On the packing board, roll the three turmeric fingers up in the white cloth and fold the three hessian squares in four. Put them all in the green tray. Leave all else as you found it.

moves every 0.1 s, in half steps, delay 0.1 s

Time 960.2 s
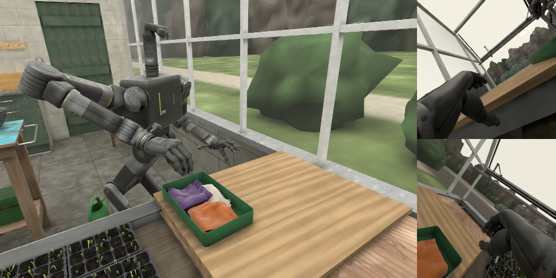C521 R481591421550582473573443462019t515530624i521564626m504563625r488564622l472566610e374523445 L528647559547553430470585544088t515505624i521402625m504402625r488402622l472402605e450621658

hold
hold
hold
hold
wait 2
L500502502505500505500
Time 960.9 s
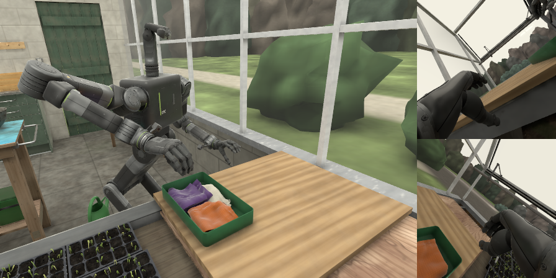C521 R481591421550582473573443462019t515530624i521564626m504563625r488564622l472566610e374523445 L528647559547553430470585544088t515505624i521402625m504402625r488402622l472402605e450621658

L501506504512500508500
L499508506519502513500
L499510506526502517500
L499512506528500519500
L499512506528500519500
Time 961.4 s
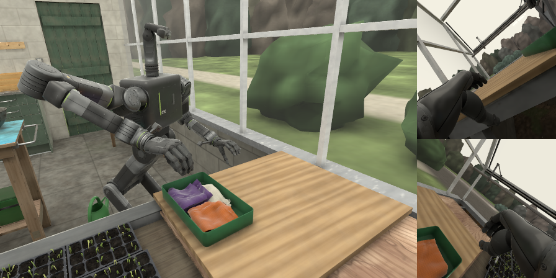C521 R481591421550582473573443462019t515530624i521564626m504563625r488564622l472566610e374523445 L527651561539571441461570559088t515505624i521402625m504402625r488402622l472402605e458615666

L497512505528500519500
L497512505528500519500
L497512507528500517500
L499512506528502517500
L499514504528502519500
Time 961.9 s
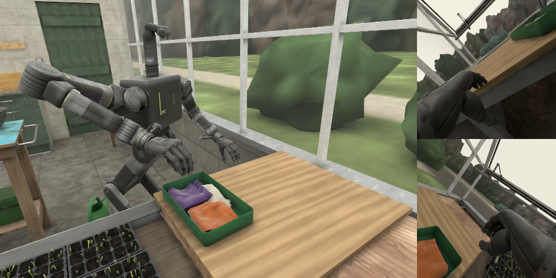C521 R481591421550582473573443462019t515530624i521564626m504563625r488564622l472566610e374523445 L526655563524589462451545575088t515505624i521402625m504402625r488402622l472402605e475608671

L499514504528500519500
L499514506530500519500
L499512506530500519500
L497514505528500519500e553496479
L497514505526500517500e544502475
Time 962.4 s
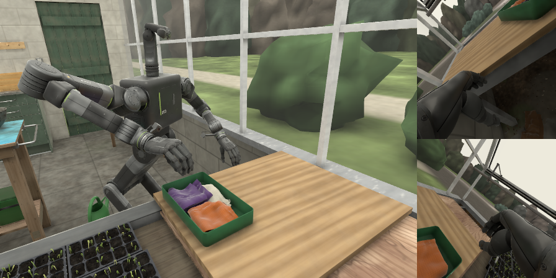C521 R481591421550582473573443462019t515530624i521564626m504563625r488564622l472566610e374522445 L524659565508599488445514583088t515505624i521402625m504402625r488401622l472402605e491605668

L501510504521500514500
L500506502514502509500
L500504500507502505500
hold
hold
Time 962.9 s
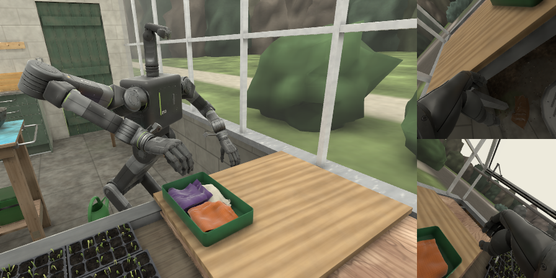C521 R481591421550582473573443462019t515530624i521564626m504563625r488564622l472566610e374522445 L523661566500600500446500584088t515505624i521402625m504402625r488401622l472402605e496606664

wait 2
L504516509500494500500t500498500i500503500m500502500r500502500l500498499
L506536519500486500500t500492500i500508500m500508500r500508500l500503501
L508558529500480500500t500489500i500512500m500512500r500512500l500506503
L509572537500476500500t500489500i500512500m500512500r500512500l500505502
L508580541500472500500t500490500i500512500m500512500r500512500l500507503
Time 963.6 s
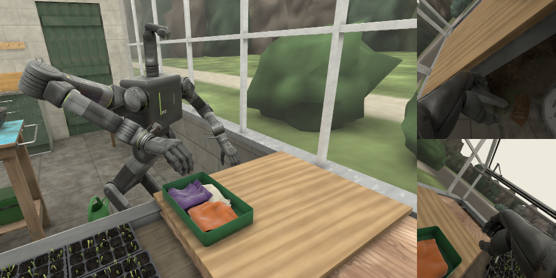C521 R481591421550582473573443462019t515530624i521564626m504563625r488564622l472566610e374523445 L524670571500600500436500577068t515495625i521412625m504412625r488411622l472405607e489609666

L508580539500472500500t500490500i500512500m500512500r500512500l500510502
L508582539500474500500t500490500i500506500m500510500r500510500l500512501
L505582538500474500500t500491500i500505500r500505500l500510500
L505578536502472500500t500500499m500501500r500503500l500508499
L505578536502468500500t500496499i500507499m500503499
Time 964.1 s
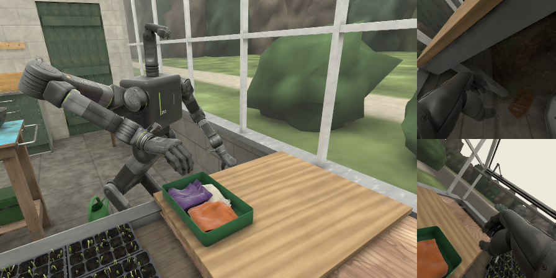C521 R481591421550582473573443462019t515530624i521564626m504563625r488564622l472566610e373523445 L526693582500600499419500558040t515481625i521426626m504427626r488426622l473422610e474617662

L505580534500466500500t500498500i500501500m500501500l500501500
L503580534500468500500t500496500i500501500m500501500l500501500
L503582534500468500500t500500501i500498500e450536451
L503582534502468498500t500499500i500499500l500501500e454534444
L501584535502468500500
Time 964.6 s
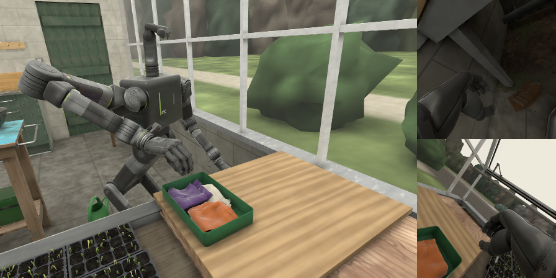C521 R481591421550582473573443462019t515530624i521564626m504563625r488564622l472566610e374522445 L526715591500600499405500531036t515479625i521428625m504428625r488427622l473425609e460627650

L501584535500468500500
L503582534500468500500
L502576532502470500500t500501500
L501560524502476500500
L499540516500484500500
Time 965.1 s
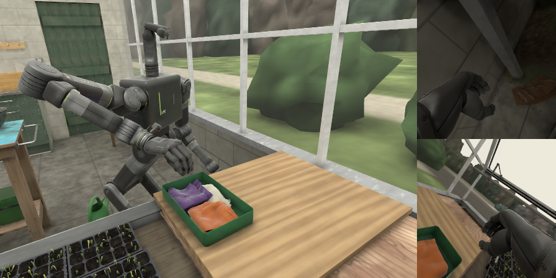C521 R481591421550582473573443462019t515530624i521564626m504563625r488564622l472566610e374523445 L526737600499600500400499502036t515478624i521428625m504428625r488427622l473425609e454635630

L502520508500492500500
hold
hold
hold
hold
B498503494
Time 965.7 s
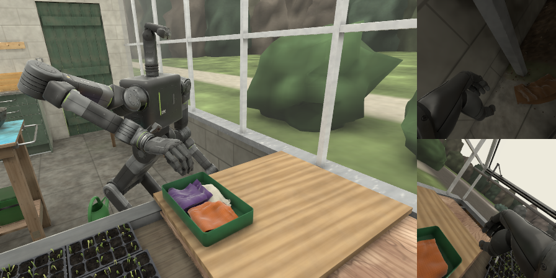C521 R481591421550582473573443462019t515530624i521564626m504563625r488564622l472566610e374522445 L526741602500600500400500497036t515479624i521428625m504428625r488427622l473425609e455636626

B494509484
B489515472
B485521460
L501500504 B481527451
B478532443
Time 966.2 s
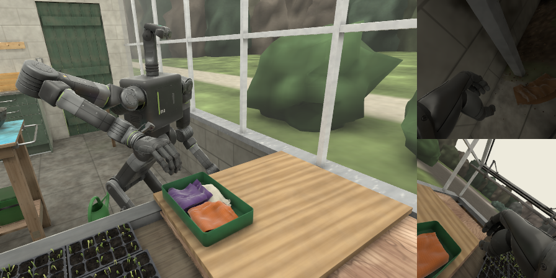C521 R465591426547582469568443454019t515530624i521564626m504563625r488564622l472566610e359522464 L528741601500600500400500507036t515479624i521428625m504428625r488427622l473425609e461636635

B476536436
B475539429
B474540426
B473542424
B473542424
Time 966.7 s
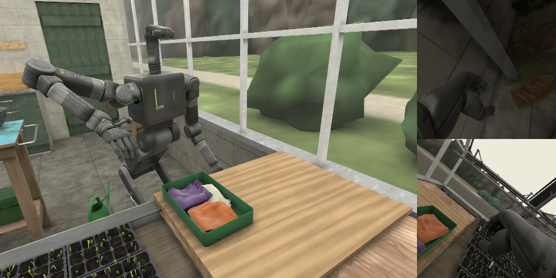C521 R427591447538582457554443438019t515530624i521564626m504563625r488564622l472566610e333522513 L534741600500600500406500533036t515479624i521428625m504428625r488427622l473425609e478636650

B473541425
B474540427
B476537433
B478534439
B481529447
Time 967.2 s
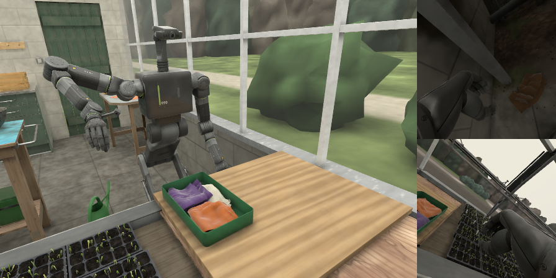C521 R395591479525582448535443426019t515530624i521564626m504563625r488564622l472566610e322523566 L539741597500600500418500557036t515479624i521428625m504428625r488427622l473425609e498636659

B484523458
B488517469
B492511479
B497505490
hold
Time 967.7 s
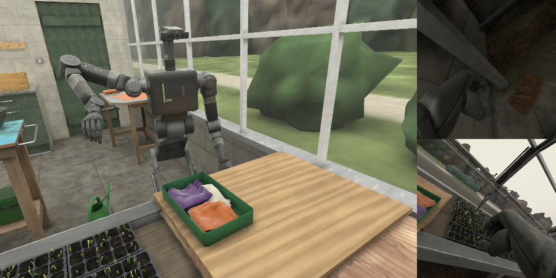C521 R383591497518582446525443422019t515530624i521564626m504563625r488564622l472566610e322523588 L541741594499600500426500568036t515479624i521428625m504428625r488427622l473425609e507636662

hold
hold
hold
hold
hold
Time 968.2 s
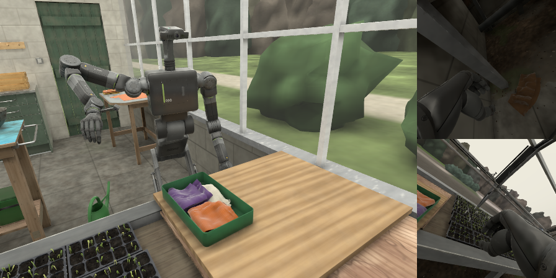C521 R383591496518582446525443422019t515530624i521564626m504563625r488564622l472566610e322522588 L541741594500600500426500567036t515479624i521428625m504428625r488427622l473425609e507636662

hold
hold
L500502500
R504506499e495516505 L500508500e492508500
R504516499e491534508 L500516502e487516498
R504524497e491544508 L500524502e485526499
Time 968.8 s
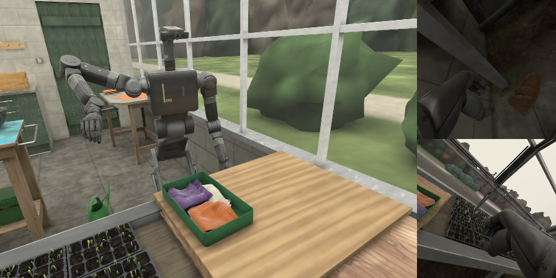C521 R383592496518582446525443422019t515530624i521564626m504563625r488564622l472566610e321526588 L541742595499600500426500567036t515479624i521428625m504428625r488427622l473425609e505637661

R502532498e494548509 L502532502e485534499
R502542500e495554507 L500542500e485542497
R504546497e497558505 L500548500e484546491
R504552497502500502500e496560503 L502552502502500500500e482546483
R504548497e498552502 L500548502e486544489
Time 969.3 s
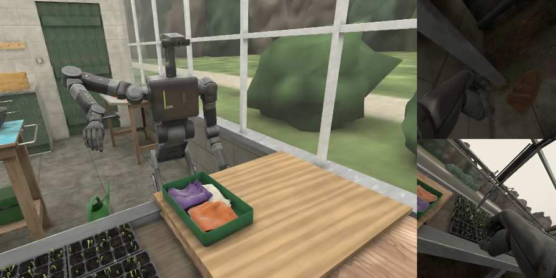C521 R383603496518582446526443422019t515530624i521564626m504563625r488564622l472566610e320541589 L541753595499600500426499567036t515479624i521428625m504428625r488427622l473425609e501648659

R502544498e501548504 L500544500e489544494
R502540500e503544506 L500542500e491542498
R504538499e503540506 L500538500e494540501
R502540500e505542503 L500540500500500502500e494542499
R502542498e503544506 L500544502e493542495
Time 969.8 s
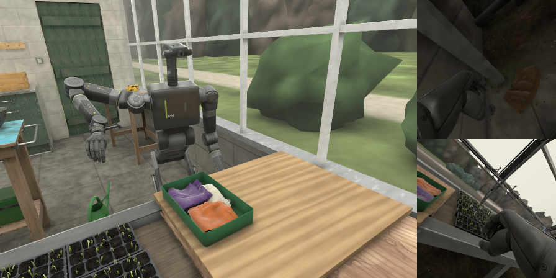C521 R383616496517583447526444421019t515530624i521564626m504563625r488564622l472566610e320554590 L540765596499600501426499568036t515479624i521428625m504428625r488427622l473425609e499660658

R504540497e505544505 L502540500e493542497
R504538499e507540507 L502538500e496542503
R502540500e508542509 L500542502e494542501
R502544500e505548507 L500546502e493544497
R502542498502500500500e508548509 L498542500e494542499
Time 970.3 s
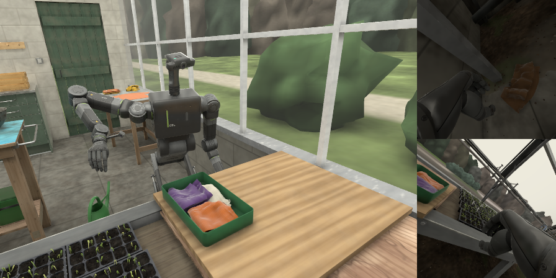C521 R383628496517583447526444421019t515530624i521564626m504563625r488564622l472566610e322566592 L540777596499600502426498568036t515479624i521428625m504428625r488427622l473425609e498672657

R502542498e508548509 L500542500e493542497
R502540500e508546509 L500540500e496542499
R502536500e510544510 L502538500e496540501
R502538498e509550513 L502538500e496540499
R502538498e507560517 L500540500e496542499
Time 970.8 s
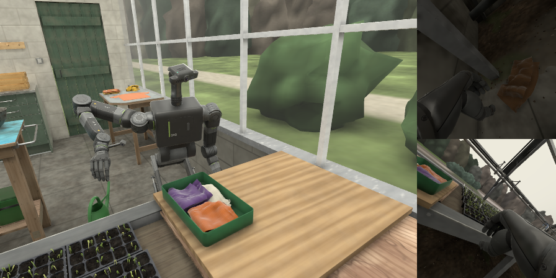C521 R383639496517583447526445421019t515530624i521564626m504563625r488564622l472566610e324579595 L540788596499600502426498567036t515479624i521428625m504428625r488427622l473425609e497683657

R501542496e507566517 L500538500e496542501
R503556493504500501500e507566503 L500540500e494542499
R506568491509500502500e509556486 L502540500e496542499
R506574489509500504500e511544475 L502536498e496542501
R506580489509500504500e512542469 L502540498e496542499
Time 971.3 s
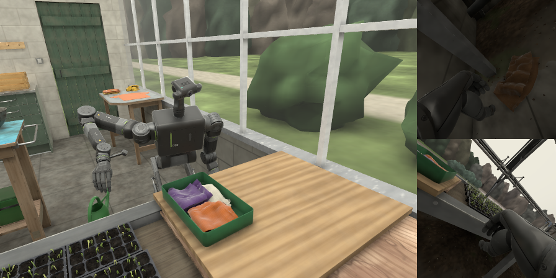C521 R383655494516585451527448419019t515530624i521564626m504563625r488564622l472566610e327595593 L540799596499600502426498568036t515479624i521428625m504428625r488427622l473425609e496694657

R506586489511500504500e512544465 L502540498e493544497
R506586489511500504500e513542465 L501538496e493544497
R504576491511500504500e517538472 L502532498e494540503
R503560495509500504500e521530484 L502526498498500498500e496538509
R504540497e516522489 L501516496e495526505
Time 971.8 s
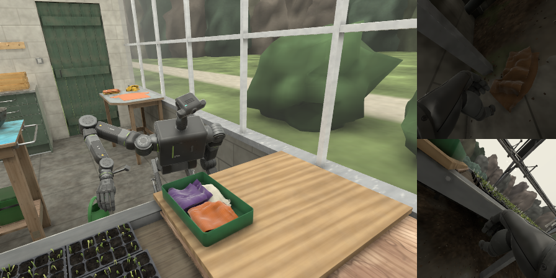C521 R384678492513591460528458414019t515530624i521564626m504563625r488564622l472566610e331606586 L541809595499600501426498567036t515479624i521428625m504428625r488427622l473425609e494706658

R502522500502500502500e506512491 L503506493e493514497
Re499504494
hold
L498502502
hold
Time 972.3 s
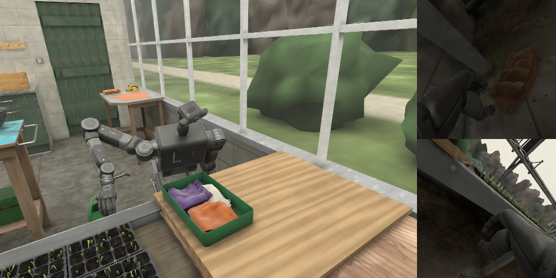C521 R384682491512591461529459413019t515530624i521564626m504563625r488564622l472566610e332607585 L541810594500600500426499568036t515479624i521428625m504428625r488427622l473425609e493708658

hold
hold
Le518498509
Le531496514
Le536496515
Le540496517
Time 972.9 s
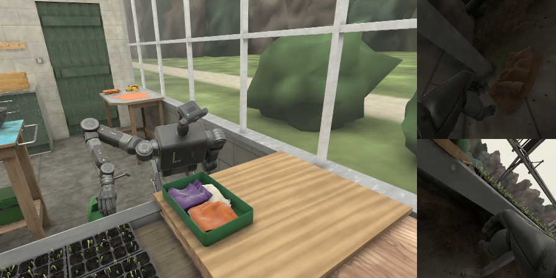C521 R385682491512591461529459413019t515530624i521564626m504563625r488564622l472566610e332607584 L541811594500600501426499568036t515479624i521428625m504428625r488427622l473425609e498707660

Le544496516
Le550494515
L500502502t500498500i500502500m500502500r500502500l500502500e553494512
L500512502t500496500m500501500e539502501
L500526502498498500500t500499500i500501500m500501500e518510486
